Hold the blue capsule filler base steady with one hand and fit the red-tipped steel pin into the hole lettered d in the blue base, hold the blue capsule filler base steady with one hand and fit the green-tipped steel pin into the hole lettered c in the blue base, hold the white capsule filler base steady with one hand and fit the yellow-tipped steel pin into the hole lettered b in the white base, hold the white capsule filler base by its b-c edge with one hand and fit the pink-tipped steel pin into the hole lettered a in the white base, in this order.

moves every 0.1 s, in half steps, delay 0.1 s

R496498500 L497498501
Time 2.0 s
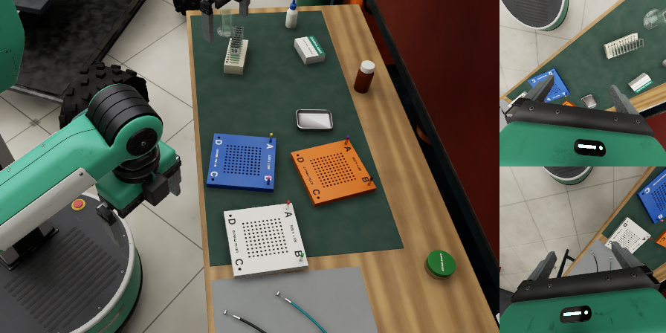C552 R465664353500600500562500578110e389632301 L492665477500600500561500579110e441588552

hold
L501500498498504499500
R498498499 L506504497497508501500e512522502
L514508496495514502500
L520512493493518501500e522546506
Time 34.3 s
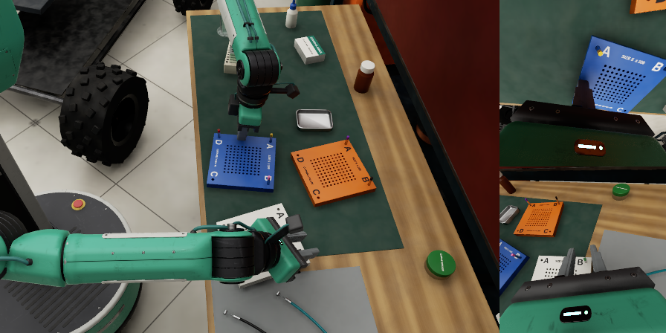C552 R535706363568560541552500414030e404664338 L502718441487599499503500400000e478642526

hold
hold
R496516500
R494532499500500500490
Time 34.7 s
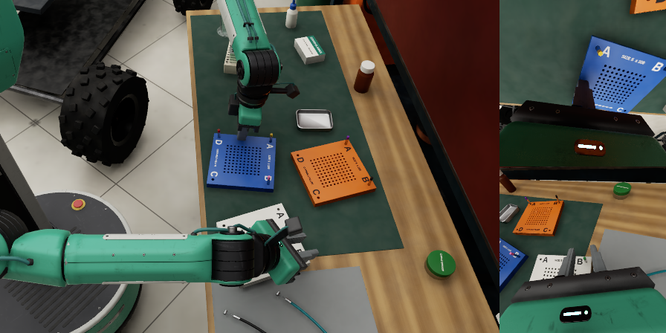C552 R535707363568560542553500415030e405665339 L502718441487599499503500400000e478642526

R494536499
R497528498
R497518498
hold
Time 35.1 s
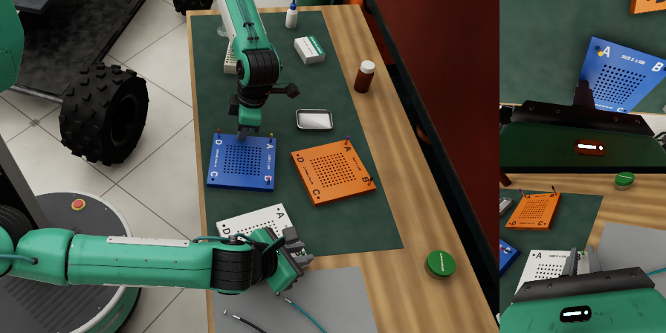C552 R535715363568560542553500415020e405667341 L502718441487599499503500400000e478642526

R497498501
R497496501500500500480
hold
hold
hold
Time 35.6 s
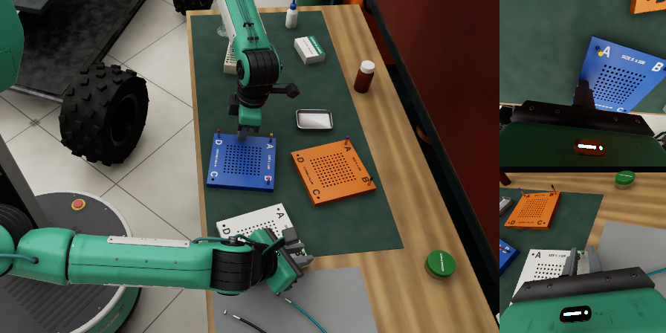C552 R535715363568560542553500415020e405667342 L502718441487599499503500400000e478642526

hold
hold
hold
hold
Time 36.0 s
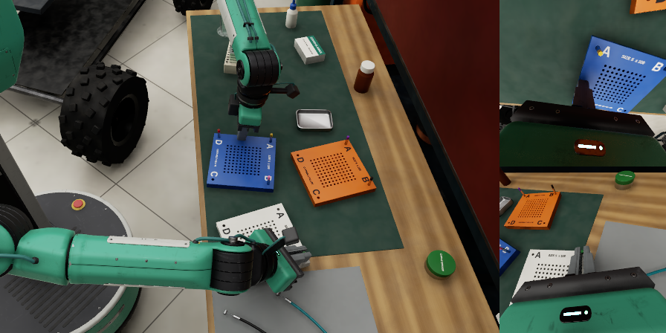C552 R535715363568560542553500415005e405667342 L502718441487599499503500400000e478642526

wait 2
R497496501
R497492501499500497500
R496488500
R496486500
R496480500498500499500
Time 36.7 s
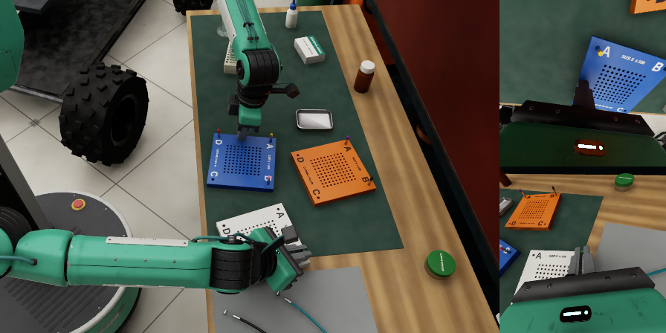C552 R535714363569560542553499415005e404667341 L502718441487599499503500400000e478642526

R496476500
R497472501
R498472499
R498482499
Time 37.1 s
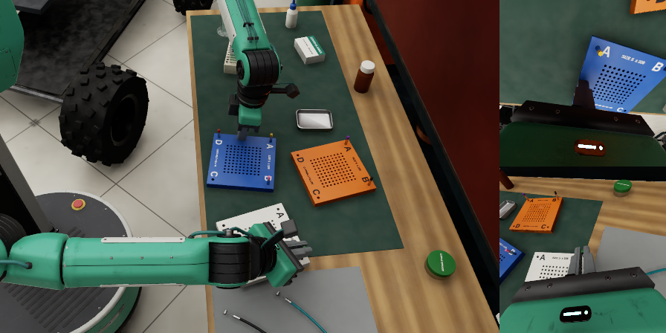C552 R534709363569560541553498415005e403667338 L502718441487599499503500400000e478642526

hold
hold
hold
R489480507
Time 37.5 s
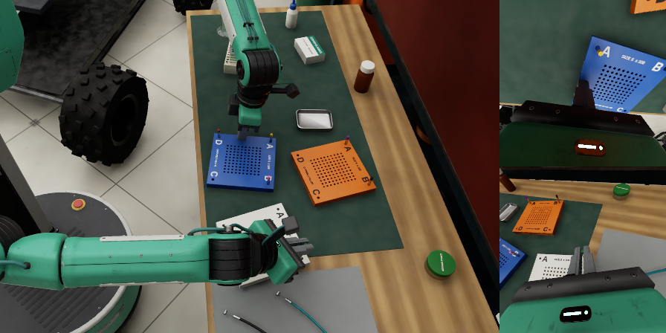C552 R534707363569560541553498415005e403666337 L502718441487599499503500400000e478642526

R478464518
R457468540
R439482559
R426494573501500503500e460536466
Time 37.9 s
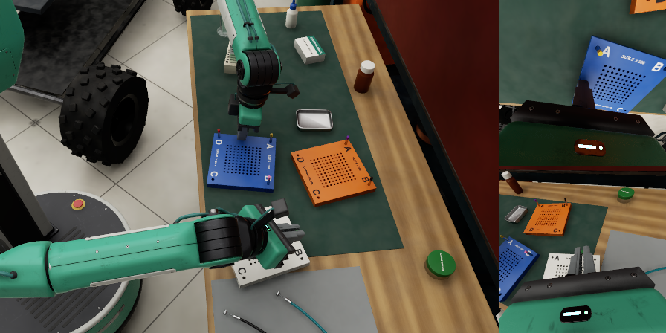C552 R528701369569559541552498415005e399668331 L502718441487599499503500400000e478642526

R422498577e463538477
R423500578
R423500578
R423500578
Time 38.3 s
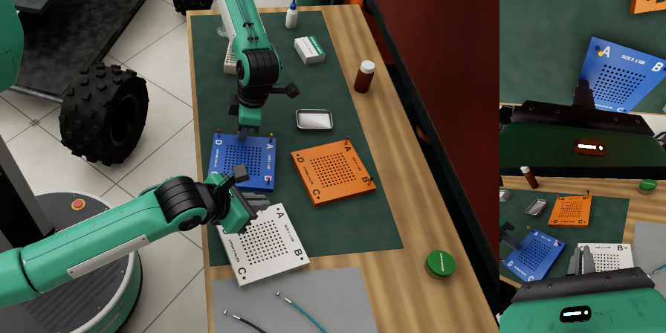C552 R512701386569560541552499415005e391675324 L502718441487599499503500400000e478642526

R423502578
R425502575
R429506572501500503500
R440522560
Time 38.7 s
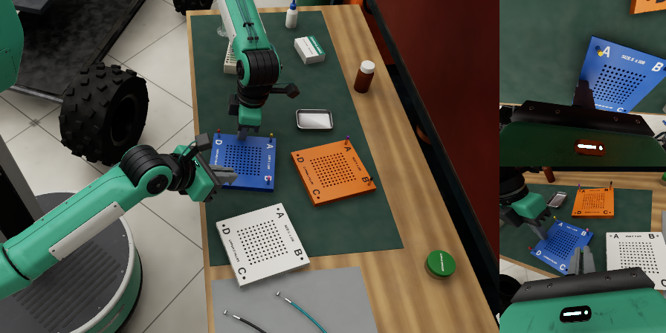C552 R496701403568560542552499415005e385683324 L502718441487599499503500400000e478642526

R454536548
R474540526
R488534509
R497520501
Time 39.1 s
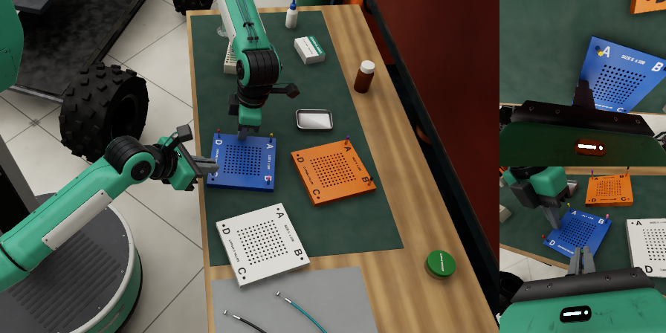C552 R488708411568560542552500415005e381690328 L502718441487599499503500400000e478642526

hold
R498500499
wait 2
R500498500
hold
R502498501
